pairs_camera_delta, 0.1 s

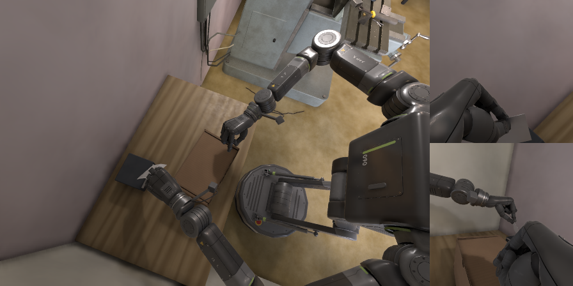R 54 22 734, -31 84 43, -77 4 -64, 0, tips 21 44 81, 17 47 124, 6 44 74, -10 41 66, -22 38 59. L -197 95 665, -54 -21 82, 48 72 50, 0, tips 15 -38 124, 17 -48 125, 6 -44 66, -10 -40 59, -21 -40 53. Base. Camera 869, 10 -33 -94

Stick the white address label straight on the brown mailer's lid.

R: position x=-33 y=-9 z=-1 rotation rx=+5.6 ry=-8.1 rz=+1.8 thumb thumb_x=+0 thumb_y=+0 thumb_z=+0 index index_x=+0 index_y=+1 index_z=+1 middle middle_x=+1 middle_y=+0 middle_z=+1 ring ring_x=+0 ring_y=+0 ring_z=+0 little little_x=+0 little_y=+0 little_z=+0 | L: position x=+35 y=-23 z=+1 rotation rx=+5.0 ry=-0.8 rz=+0.8 thumb thumb_x=+1 thumb_y=-12 thumb_z=-4 index index_x=+1 index_y=+5 index_z=-3 middle middle_x=+0 middle_y=+0 middle_z=-2 ring ring_x=+0 ring_y=-1 ring_z=-2 little little_x=+0 little_y=-1 little_z=-1
